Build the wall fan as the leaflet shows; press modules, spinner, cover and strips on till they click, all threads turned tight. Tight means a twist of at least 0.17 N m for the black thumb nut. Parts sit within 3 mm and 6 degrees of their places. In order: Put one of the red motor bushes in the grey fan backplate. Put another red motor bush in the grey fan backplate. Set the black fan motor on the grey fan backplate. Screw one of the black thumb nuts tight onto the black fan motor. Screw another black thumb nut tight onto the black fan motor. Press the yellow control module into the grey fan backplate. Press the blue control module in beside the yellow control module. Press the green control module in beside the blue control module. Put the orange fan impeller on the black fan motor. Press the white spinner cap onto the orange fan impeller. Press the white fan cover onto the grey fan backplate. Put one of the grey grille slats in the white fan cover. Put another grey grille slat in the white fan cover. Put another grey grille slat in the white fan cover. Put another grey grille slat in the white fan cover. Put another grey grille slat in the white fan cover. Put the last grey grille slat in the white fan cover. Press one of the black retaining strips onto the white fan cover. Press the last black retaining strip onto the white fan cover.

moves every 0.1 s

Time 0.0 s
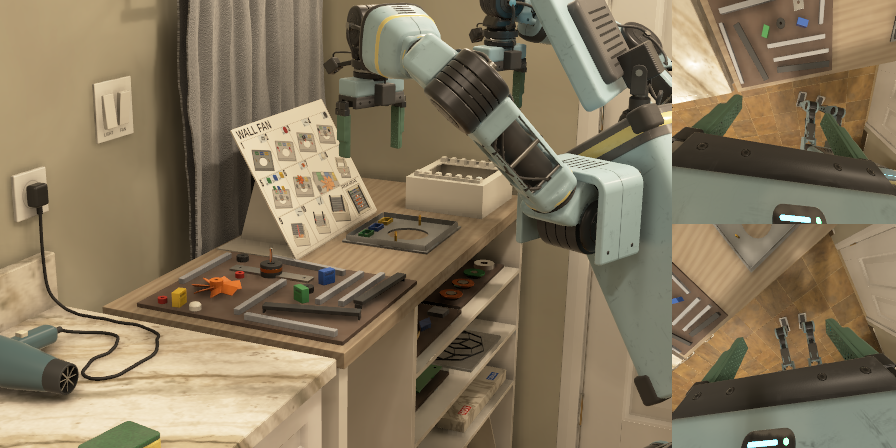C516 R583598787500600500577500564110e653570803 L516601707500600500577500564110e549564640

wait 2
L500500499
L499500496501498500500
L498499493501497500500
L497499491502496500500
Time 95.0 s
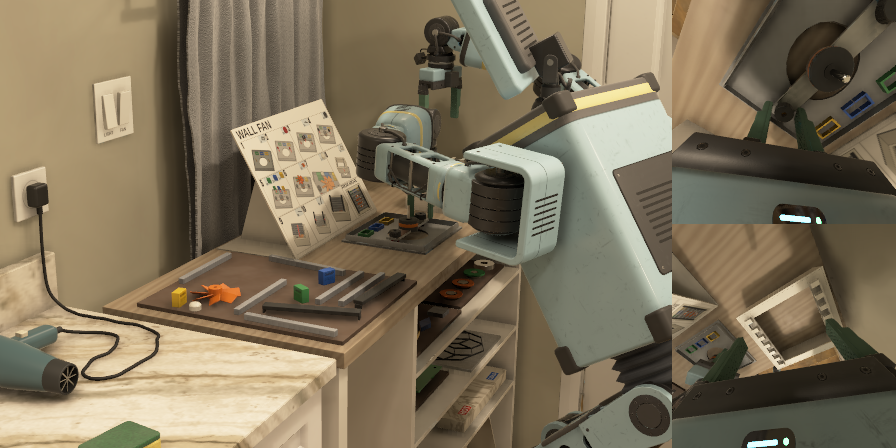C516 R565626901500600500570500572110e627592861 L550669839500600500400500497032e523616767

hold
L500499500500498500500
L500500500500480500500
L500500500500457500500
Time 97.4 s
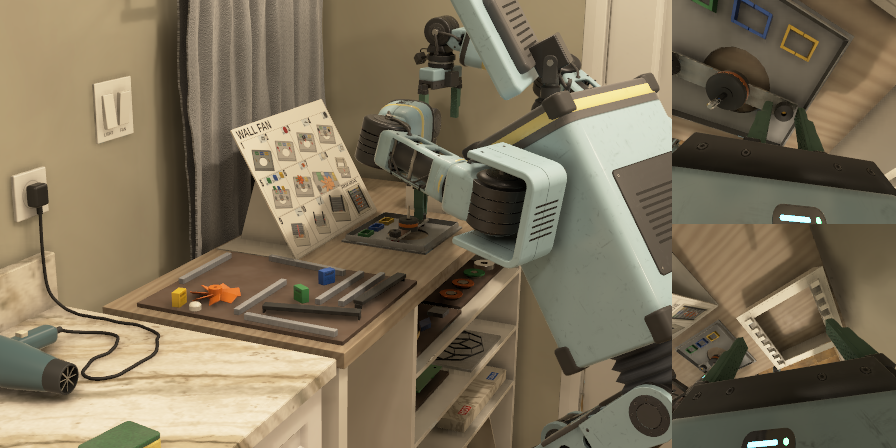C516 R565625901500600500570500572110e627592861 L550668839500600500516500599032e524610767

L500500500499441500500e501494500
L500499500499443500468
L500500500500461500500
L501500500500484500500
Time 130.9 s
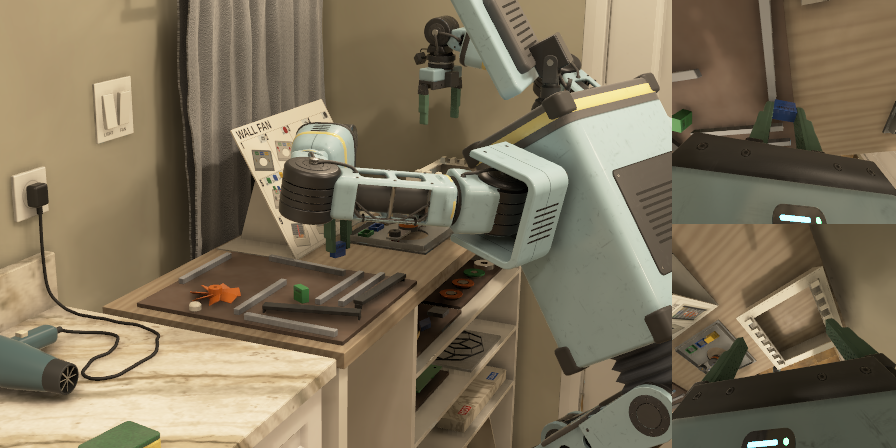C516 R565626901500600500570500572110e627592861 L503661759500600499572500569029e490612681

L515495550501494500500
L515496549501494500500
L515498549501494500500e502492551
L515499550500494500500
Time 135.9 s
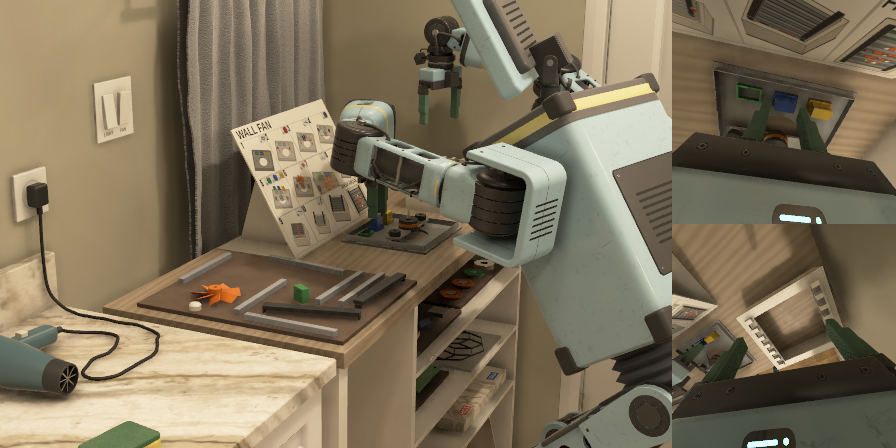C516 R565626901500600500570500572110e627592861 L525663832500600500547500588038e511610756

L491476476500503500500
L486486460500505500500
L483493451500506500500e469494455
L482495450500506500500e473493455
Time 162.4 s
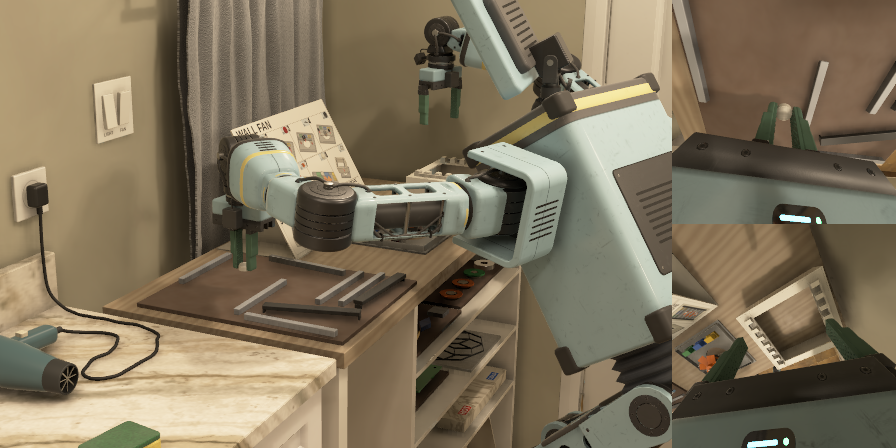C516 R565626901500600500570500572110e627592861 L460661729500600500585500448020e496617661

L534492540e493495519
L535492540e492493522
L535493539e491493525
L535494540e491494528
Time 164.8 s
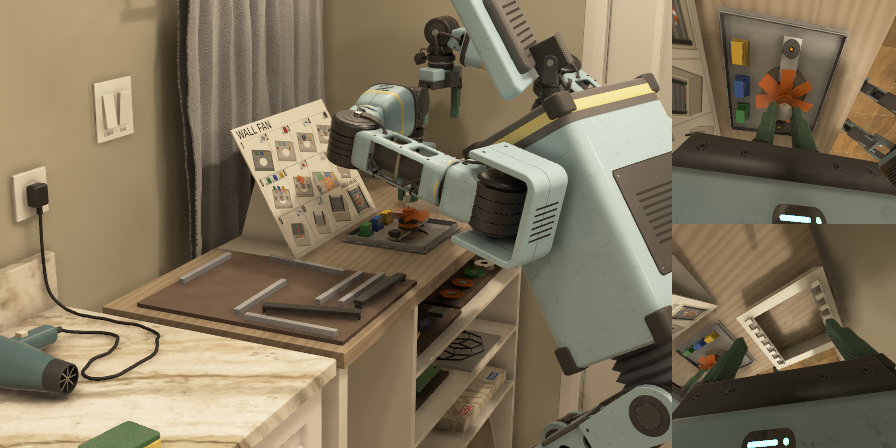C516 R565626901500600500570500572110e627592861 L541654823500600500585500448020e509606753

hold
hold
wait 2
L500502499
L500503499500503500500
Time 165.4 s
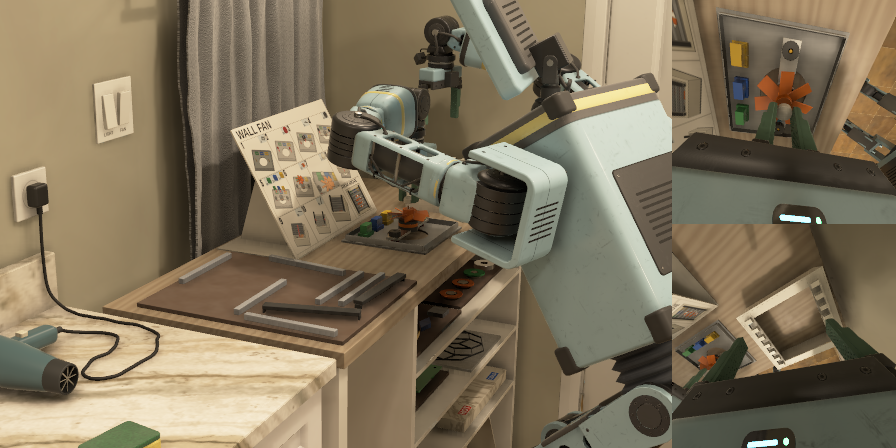C516 R565626901500600500570500572110e627592861 L542655823500600500585500448020e509606753

L500504499500507500500
L500504500500510500500e500500500
L500504500500512500500
L500504500500512500500
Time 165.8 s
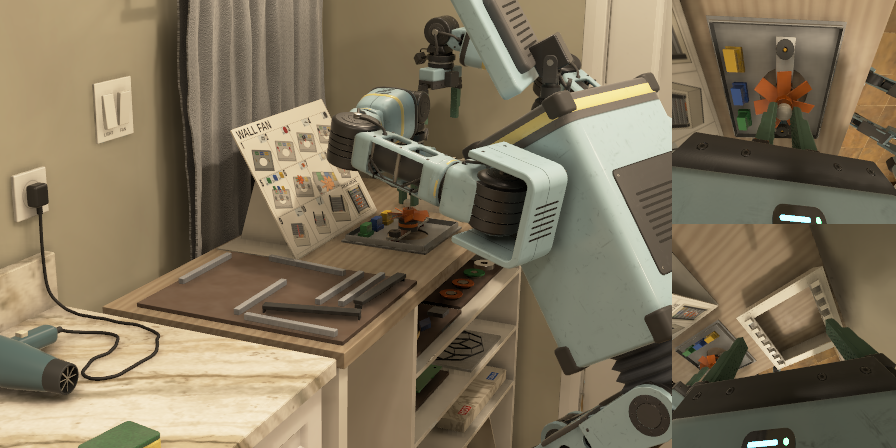C516 R565626901500600500570500572110e627591861 L542657823500600500577500436020e509607753

L500504500500511500500
L500504500500509500500
hold
hold
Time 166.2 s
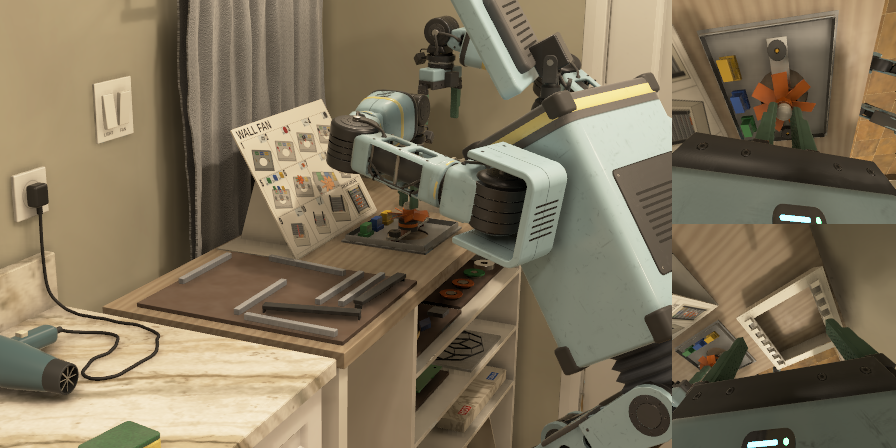C516 R565626901500600500570500572110e627591861 L542658823500600500568500427020e509608753

hold
L500501500
L500502500
L500504500
L500505500
L500506500
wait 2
L500503499
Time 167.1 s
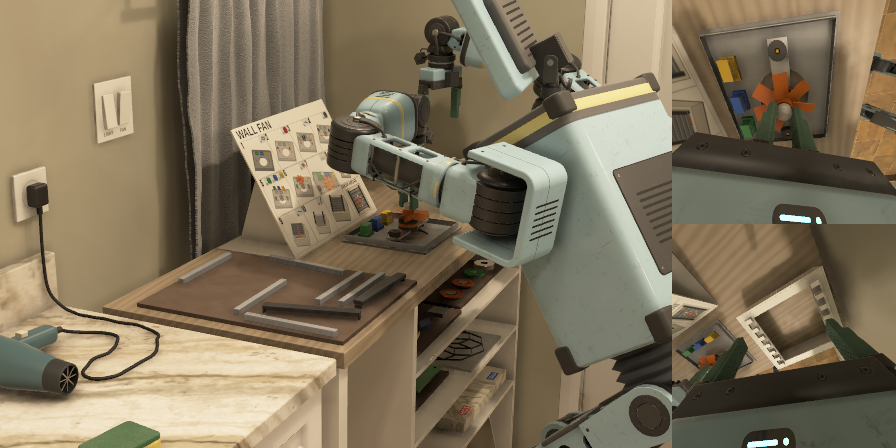C516 R565626901500600500570500572110e627591861 L542658823500600501569500427020e509608753

L500502499499500500510
L500501499499500500509
hold
hold
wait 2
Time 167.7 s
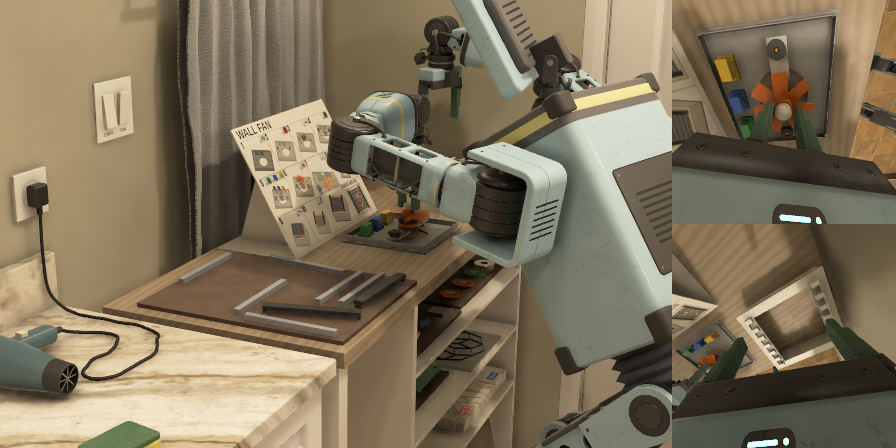C516 R565626901500600500570500572110e627591861 L542658823500600500569500427029e509608753

hold
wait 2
R499501500500505500500 L500492501
R499502500500511500500 L500483500501500500500
R498503501500516500500 L499473499
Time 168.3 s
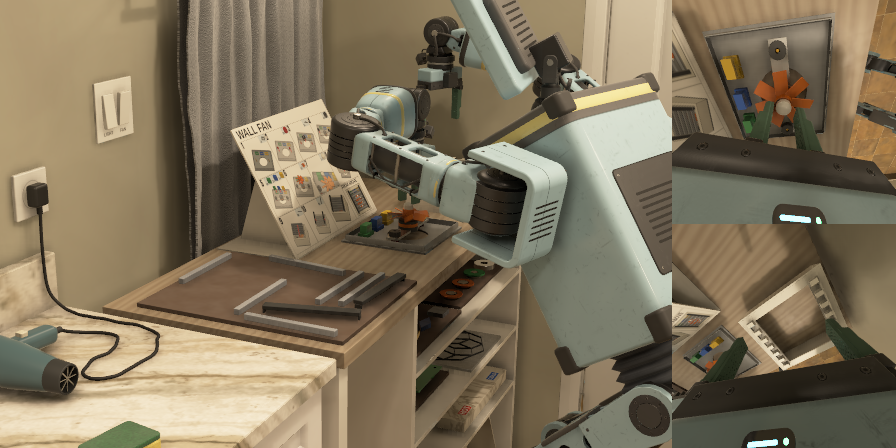C516 R565626901500600500577500564110e627592861 L542654823500600500569500427029e509607753

R497504501500520500500 L497469496500499500471e501482495
R496507501500524500500 L492473482500497500500e492483485
R496508501500528500460 L485481466500496500500e480488470
R495509500501529501460 L481486458500495499500
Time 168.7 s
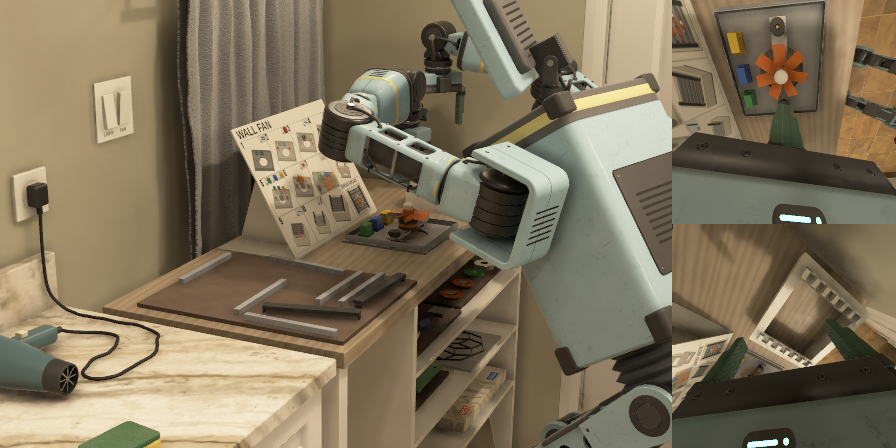C516 R563629902500600500595500530103e625593861 L537643813500600501572501430000e505600746

R495510500501529501460 L481490456499494499500
R496513502500529500460 L481493456499494500500
R496515502499529500460 L481494457499494500500
R496517501499528500468 L480495456499494500500e483499456
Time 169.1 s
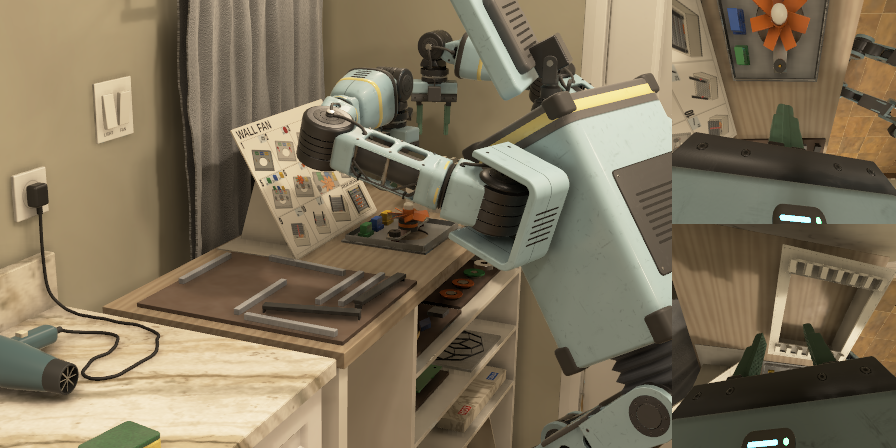C516 R561635902500600500599500487045e625595861 L529640794500600501578500437000e496600728

R496519501500527500500 L480497455499494500500e485499453
R496522501500524500500 L481498456500494500500e488503455
R497524500500519500500 L482499459499495500500e491504458
R498522501500512501500 L484501464499496499500e494505462
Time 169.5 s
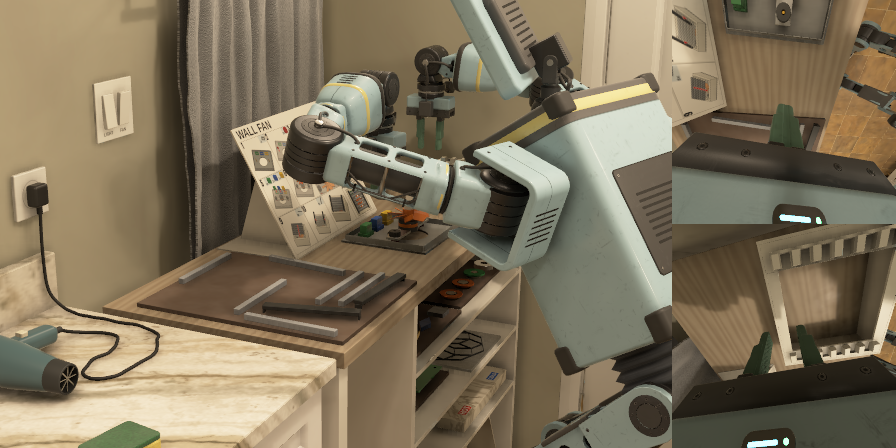C516 R559645902500600500590500456035e625599863 L521639775500600501583500444000e491601708

R500517501500505501500 L487503470500496499500
R501510500500502500500 L491505478500497500500
L494506486499498500500
L497505493499499500500
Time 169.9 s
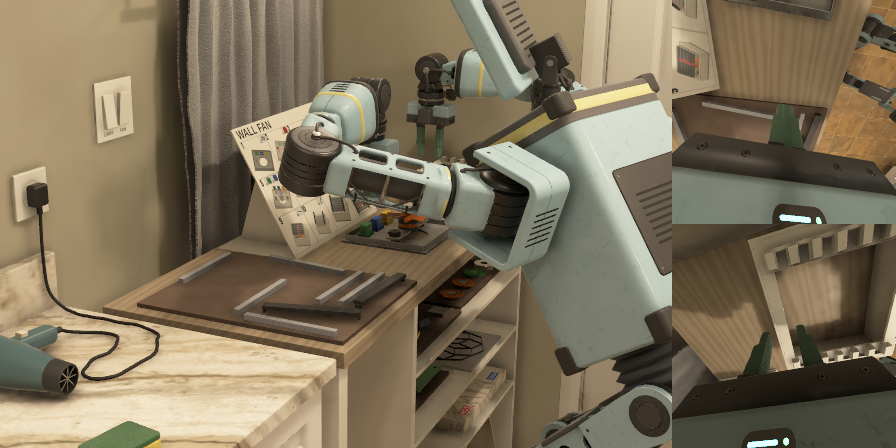C516 R560648902500600500588500453035e626601864 L517641767501600501585500447000e489603697

hold
hold
hold
R499503501
R499507502
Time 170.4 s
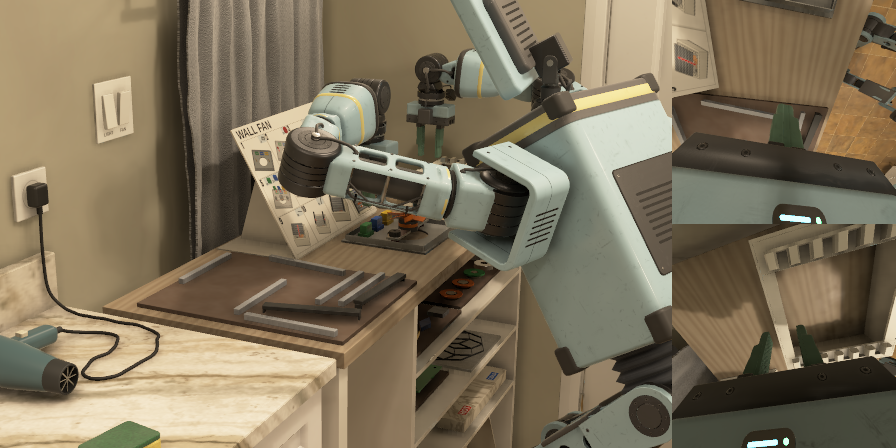C516 R559649902500600500588500453035e626601864 L517641767500600500585500447000e489604696

R499512503500499500500
R499516503
R499519502
R499521501
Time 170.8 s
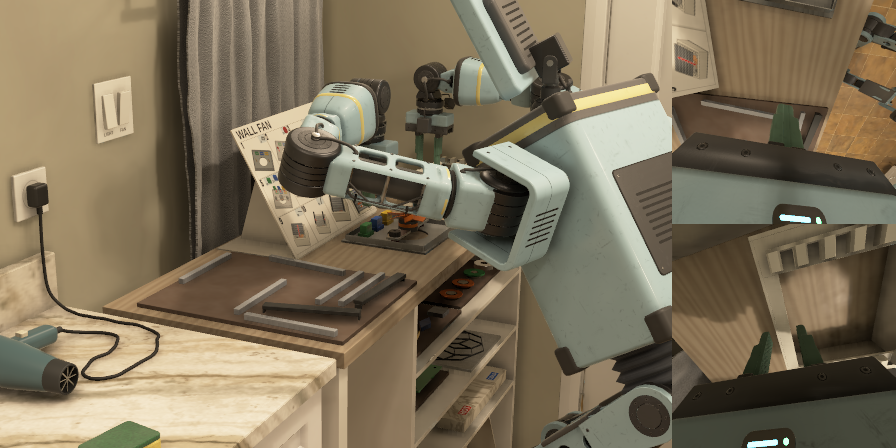C516 R559655903500600500589500454035e625604864 L517641767500600500585500447000e489604696

R499521500
R500519500
R500516500
R500512500
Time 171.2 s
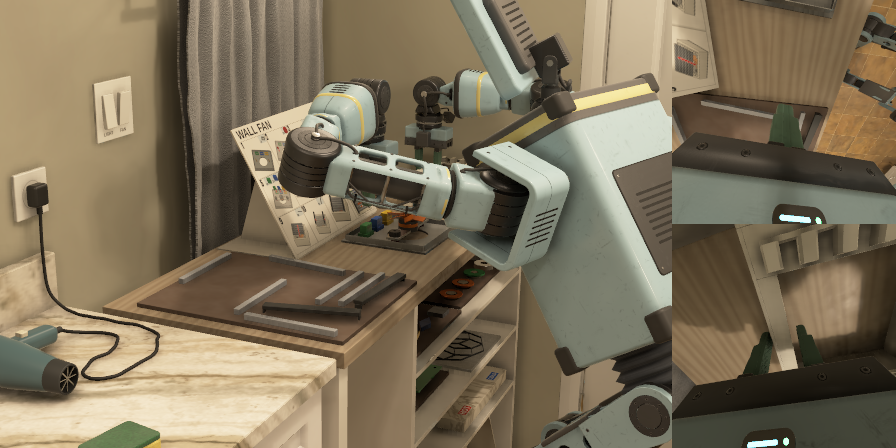C516 R559664903500600500589500454035e626608865 L517641767500600500585500447000e489604696

R500508500
R501505500
hold
hold
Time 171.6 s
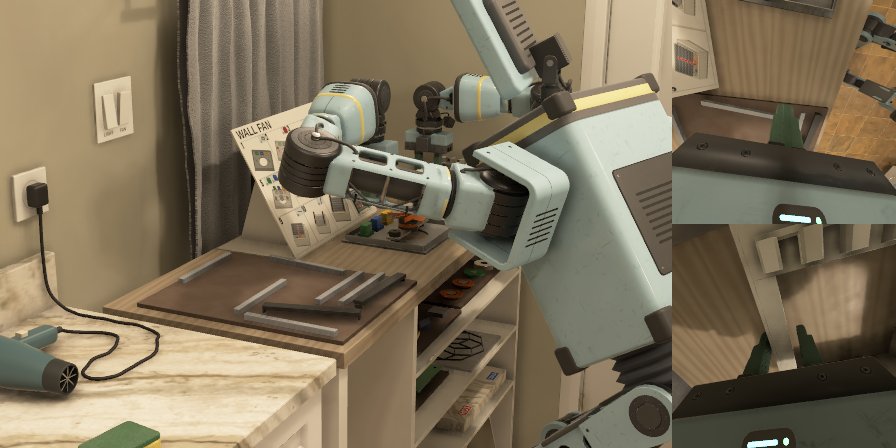C516 R559666903500600500589500454035e626609866 L517641767500600500585500447000e489604696

R499500500500500500465
hold
R500500500
hold
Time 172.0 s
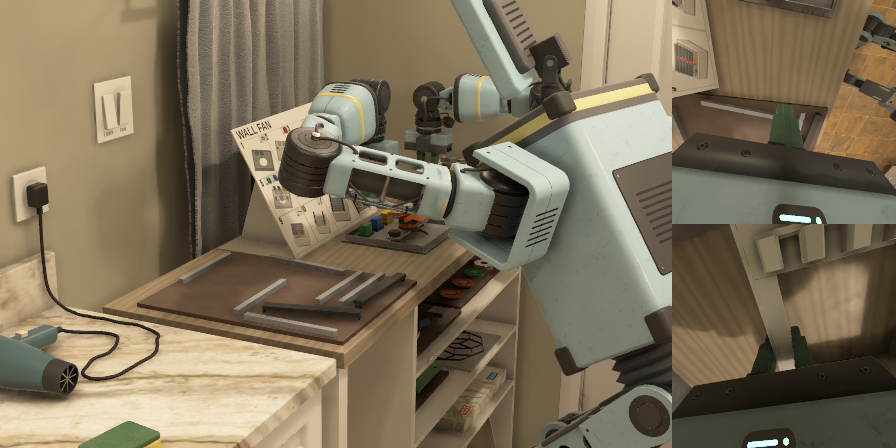C516 R559666903500600500589500454021e626609866 L517641767500600500585500447000e489604696

hold
hold
R499491498
R496482494
R492475484
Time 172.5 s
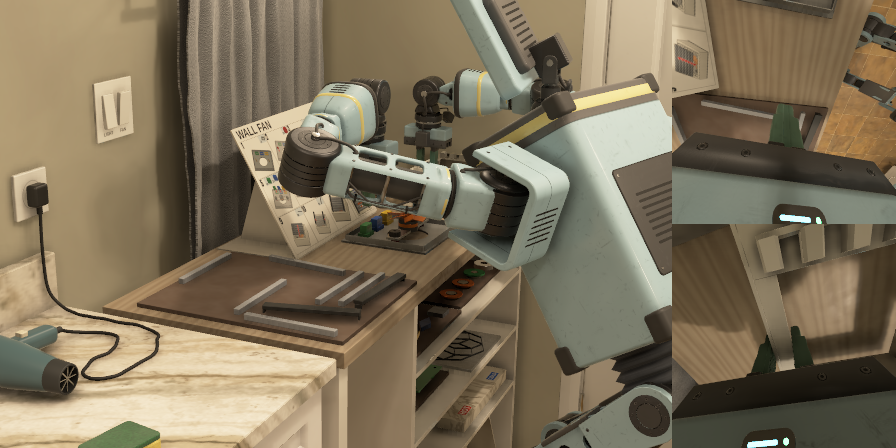C516 R558661902499600500589501454021e626608865 L517641767500600500585500447000e489604696

R486473474e493481493
R481472467
R477473460
R475477456
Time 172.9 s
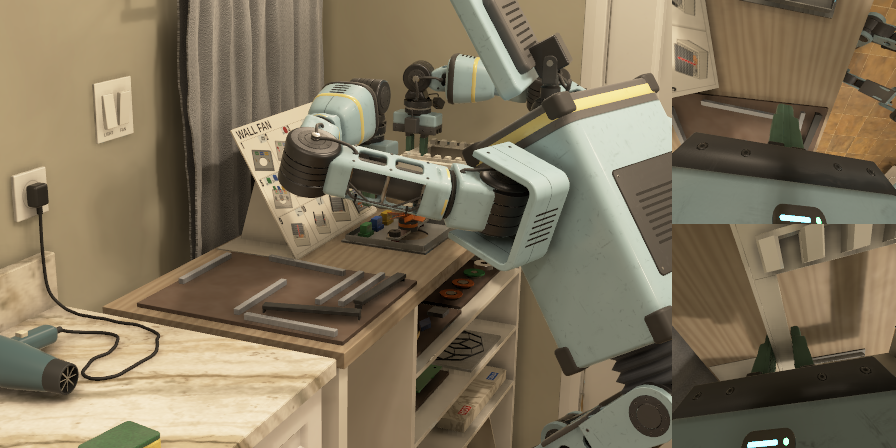C516 R549650886499600500589501453021e623600862 L517641767500600500585500447000e489604696

R474480455
R474483455
R474485454
R473489453
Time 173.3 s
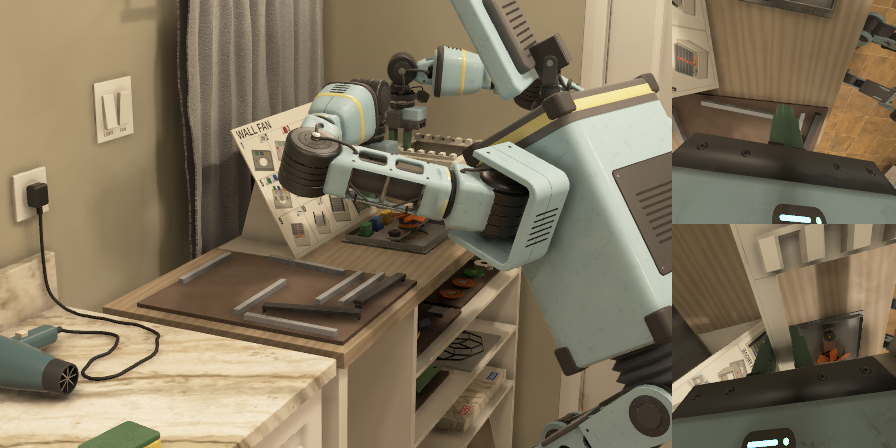C516 R537643867499600501588501453021e615596856 L517641767500600500585500447000e489604696

R473492453
R473498453
R473503454e473499477
R475512456e475502478
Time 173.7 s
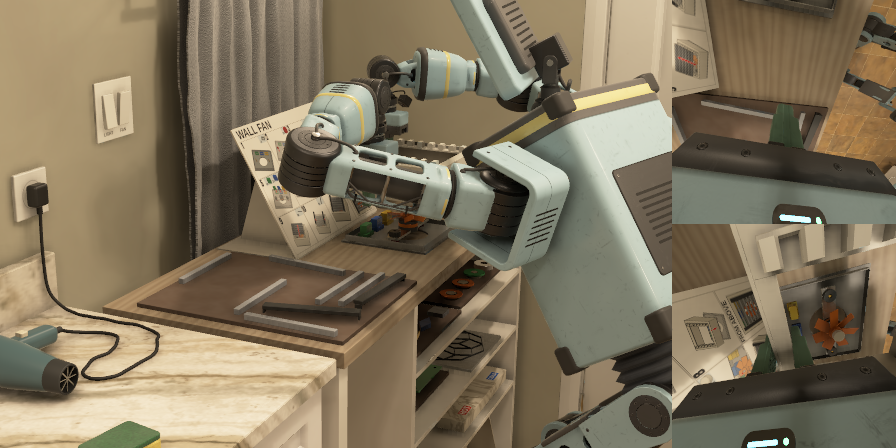C516 R525643846499600501588501453021e604594847 L517641767500600500585500447000e489604696

R478520461e477507481
R484527472
R490528484499500499500
R496526492
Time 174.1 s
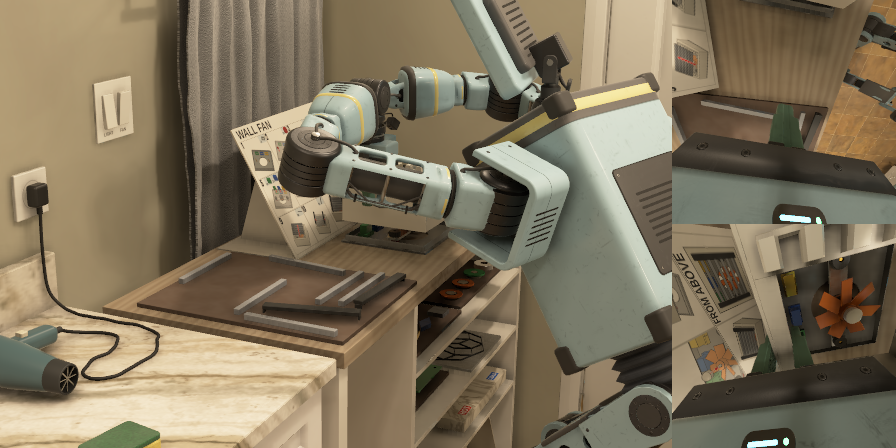C516 R519655835500600500589500453021e597599841 L517641767500600500585500447000e489603696

R499519496 L500500500
R501510499
hold
hold
hold
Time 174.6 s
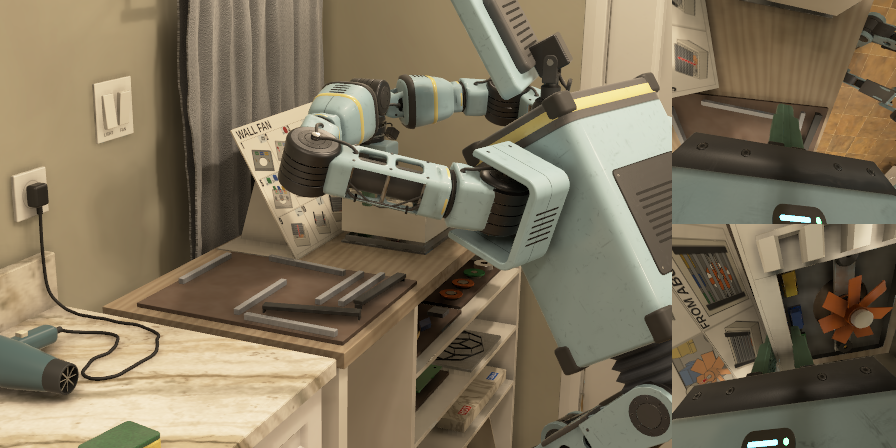C516 R519659835500600500589500454021e596602842 L517641767500600500585500447000e489603696

R499500500
R498502501500499499500
R499503500
R500503500
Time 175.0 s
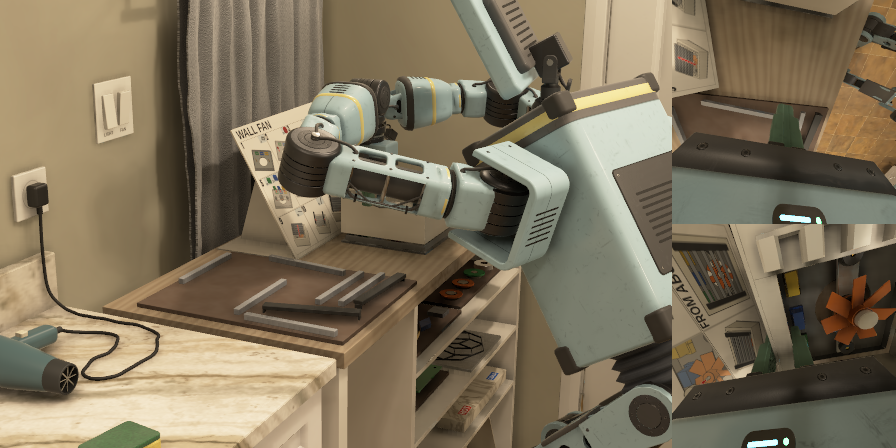C516 R519660835500600500589500454021e595602841 L517641767500600500585500447000e489603696

R501503500
R501504500
R500504500
R500504500
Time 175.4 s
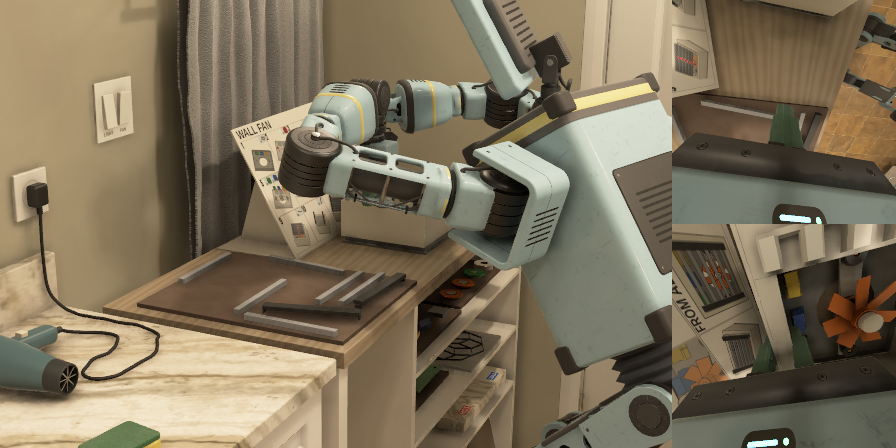C516 R519662835500600500589500454021e595603841 L517641767500600500585500447000e489603696

R500504500
R500504500
R500503500
hold
